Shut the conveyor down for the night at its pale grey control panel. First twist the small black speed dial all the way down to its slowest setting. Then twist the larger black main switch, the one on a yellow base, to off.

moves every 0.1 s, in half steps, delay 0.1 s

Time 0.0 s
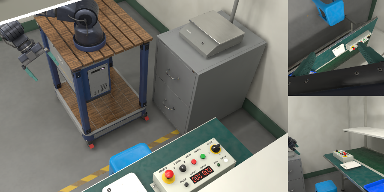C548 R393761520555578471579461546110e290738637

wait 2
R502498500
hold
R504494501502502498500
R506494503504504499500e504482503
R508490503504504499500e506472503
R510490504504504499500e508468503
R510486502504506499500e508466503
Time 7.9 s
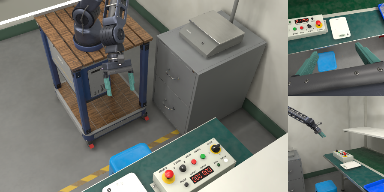C548 R485748474519578440408492461090e484651623

R598554433525580423492
R601560429526582425500e592584432
R605568426530582430492e596598431
R605574426534576441500e599610429
R601576429538568454495e591618426
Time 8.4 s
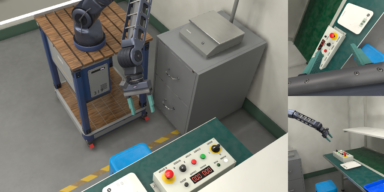C548 R505761459525578442412543519074e501666611

R595574439544560469500e583626424
R584570445550556482500e570632418
R577568452554554491500e552634407
R571568453557558497500e534640394
R572570455559564501500e512644378
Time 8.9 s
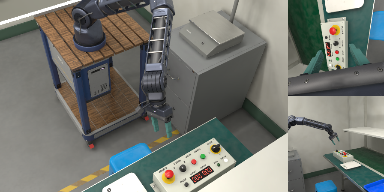C548 R527779445516593467445536575069e521701588

R572570455554570505500e490644373
R570566455547572508500e469640369
R566560458537568508500e453630377
R559554461525562506500
R550542468513550504500
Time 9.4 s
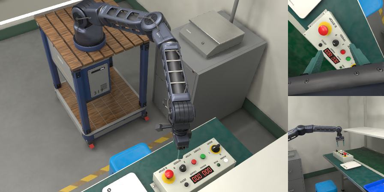C548 R541792437502600496488504599069e517727564

R536528476506536501500
R523516485502522498500
R511506494500510498500
hold
hold
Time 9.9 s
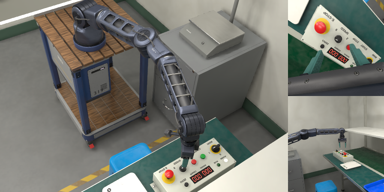C548 R547798432500600500510500600069e509740551

hold
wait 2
R502512500500500500491
R502528502500500500475
R505554507
R508570511
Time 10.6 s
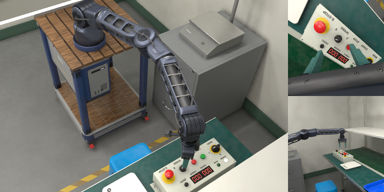C548 R548800432500600500510500600059e509741552

R508582511
R505582507e521538509
R501574504
R502562502
R498540500
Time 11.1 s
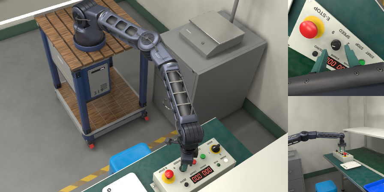C548 R549818434500600500510500600044e514749554

R498526500
R498512500
R500504500
hold
R500500500500500500474
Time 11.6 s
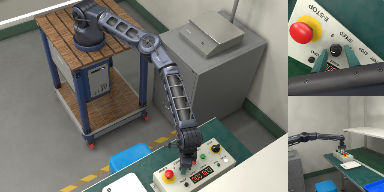C548 R549823434500600500510500600044e514750554

hold
hold
hold
hold
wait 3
R500498500500492500500
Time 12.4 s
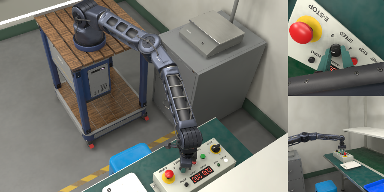C548 R549823434500600500510500600026e514750554

R500498500500478500490
R500498500500450500500
R500498500500416500500e498496498
R500498500500390500500e496494497
R500498500500378500500e496494497
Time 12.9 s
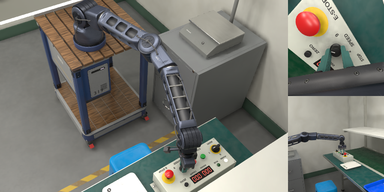C548 R549823434500600500474500597026e514750554

R500498500500376500500e494490497
R500498500500376500500e494490497
R500498500500376500500e493490495
R500498500500374500500e493490495
R500498500500374500500e493488495
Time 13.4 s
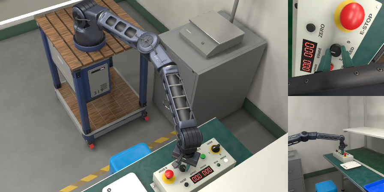C548 R549823435500600500403500524026e513747553

R502498500500374500500e493488495
R502498500500376500500e491488494
R502498500500376498500e491490494
R502498500500376498500
R502498500500374498500
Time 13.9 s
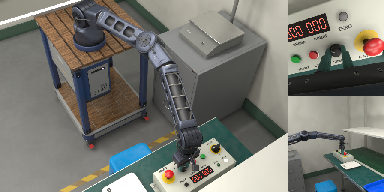C548 R549823434499600500420499440026e511745553

R502498500500374498500
R502498500502374500500e489492492
R502498500502384500500e491496492
R502498500502402500500e493496495
R502500500500426498500e493494495
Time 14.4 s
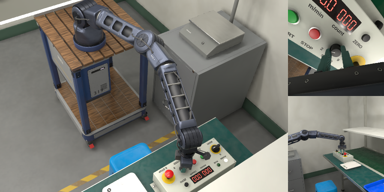C548 R549823434499600500502500400026e509742552

R502500500500450498500
R502500500500470498500
hold
hold
hold
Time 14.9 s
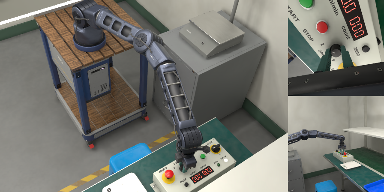C548 R549823434500600500532500405026e508741551

R500500500500498500520
hold
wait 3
R500498500
R500496500
R500488500
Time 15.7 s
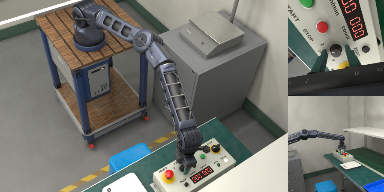C548 R549823434500600500532500405046e508741551

R500478500500502500500
R502462502500516500500
R506450503500536500500
R513440508500568500500
R522436514502592500500e512486514
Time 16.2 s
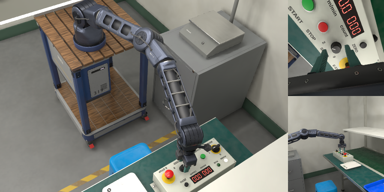C548 R550816435500600500519500402046e508737552

R535440522500608500500
R546450530500612500500
R555464535500612500500
R557476538500612500500
R562488541500612500500e532510528
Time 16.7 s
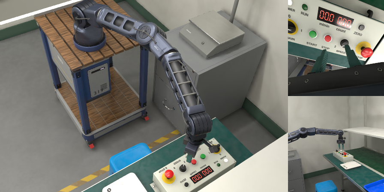C548 R558804441500600500440500420046e514735558

R562494541500612500500e534514530
R564500541500612500500e532518528
R562502541500612500500e530516525
R564506541500612498500e528518525
R562510541500612498500e526520525
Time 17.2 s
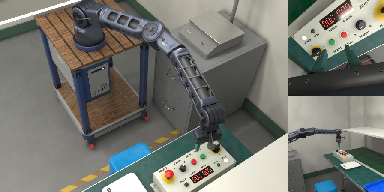C548 R573804450500600500400500494046e521738564

R562514541500612500500e527522523
R560514540500610500500e523522520
R553514535500598500500e519522517
R544514529500580500500
R529510519500556500500
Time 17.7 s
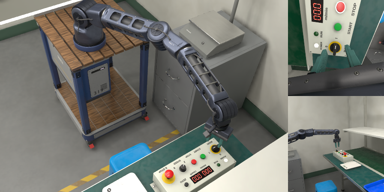C548 R585806458500600500424500565046e525742568

R518506511500536500500
R509502506
hold
hold
hold
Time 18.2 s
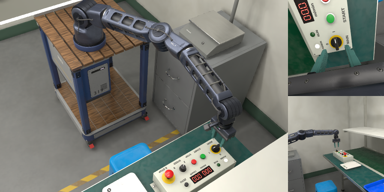C548 R589808461500600500445500583046e526744569

R502518502500500500489
R504538503500502500486
R504562503
R504568503
R502558502
R502538500
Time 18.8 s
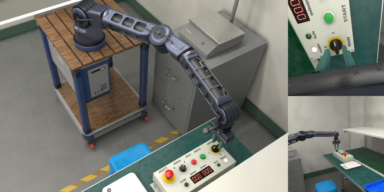C548 R590817461499600500446500584032e527748569

R500520500
R500508500
hold
R500498500500500498468
hold
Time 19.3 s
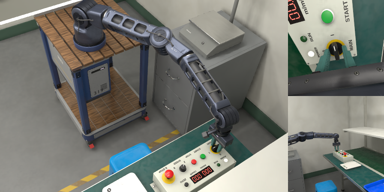C548 R590822461500600500446500584032e528751569

hold
hold
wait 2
R500500500500498500500
R500500500500486500500
R500500500500468500500e502504502
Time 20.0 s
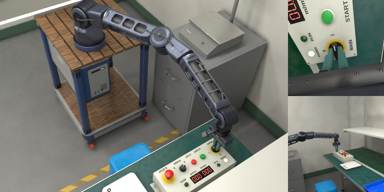C548 R590822461500600500445500584011e528750569

R500500500500434500500
R500500500500404500500
R500500500500384500500
R500500500500378500500e498494500
R500500500500378500500
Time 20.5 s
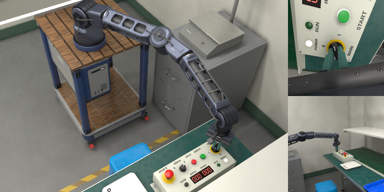C548 R590822461500600500407500536011e527749569

R500500500500380500500
R500500500500394500500
R500500500500414500500
R500500500500440500500
R500500500500460500500
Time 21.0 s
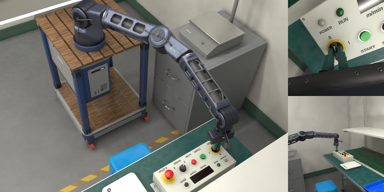C548 R590822461500600500408500461011e526748568

R500500500500480500500
hold
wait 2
R500500500500498500523
hold
hold
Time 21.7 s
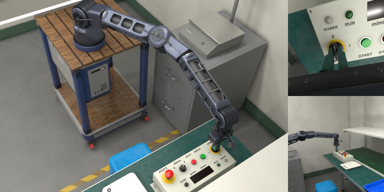C548 R590822461500600500416500445011e526747568

hold
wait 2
R500492500
R500480500
R500454502498500498506e507472517
R495426505493500495500
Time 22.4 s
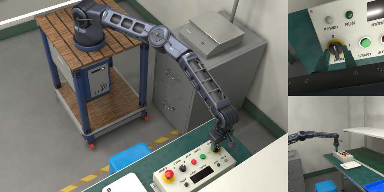C548 R590820461500600500417500445034e526746568

R494404511486500488522
R490400515475502478500
R485410520466502470535e530356625
R477420527459502465500e522354635
R472428532457502463507e505358631
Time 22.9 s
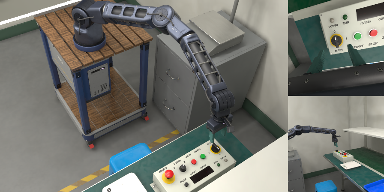C548 R588802463512598487417503445069e531725584

R463434539458504461500
R458440546459506463500
R451450553466506470500
R453460553475504480500e444392556
R461474540488502488500e458428536
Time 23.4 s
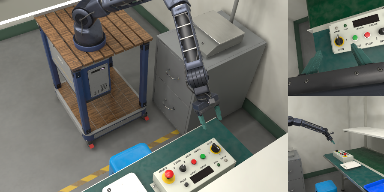C548 R580788472538582457417510445076e526692609

R477484529495500495500e476460522
R488494512
hold
hold
hold
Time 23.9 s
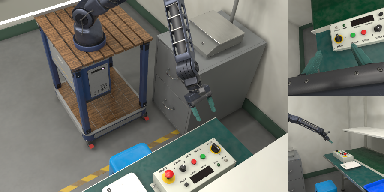C548 R575784478542577452417512445076e520682614

hold
hold
hold
hold
hold
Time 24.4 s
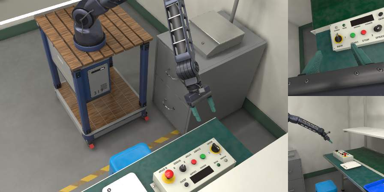C548 R575784478542577453417511445076e520682614

hold
hold
hold
hold
hold
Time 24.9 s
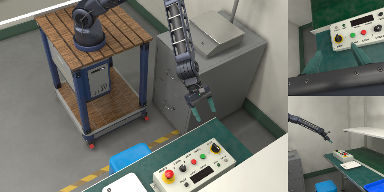C548 R575784478542577453417511445076e520682614

done
